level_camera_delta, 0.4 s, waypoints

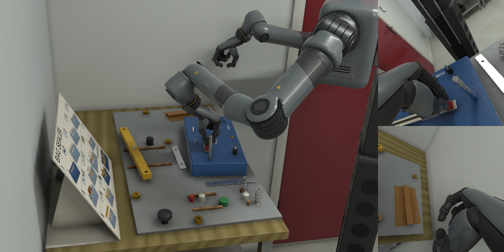R 167 631 1858, 0 100 0, -94 0 35, 4, tips 17 32 108, 25 61 109, 6 44 75, -13 40 66. L 86 734 1405, -2 100 0, -94 -1 -34, 0, tips 17 -42 123, 24 -54 125, 6 -53 125, -13 -40 62. Base. Camera 840, 1 44 90, 100 -3 0

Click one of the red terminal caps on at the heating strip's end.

R497500500500500500501t500500500i500500500m500500500r500501500 L498498500500500499500t501492497i499506498m500504498r500500497
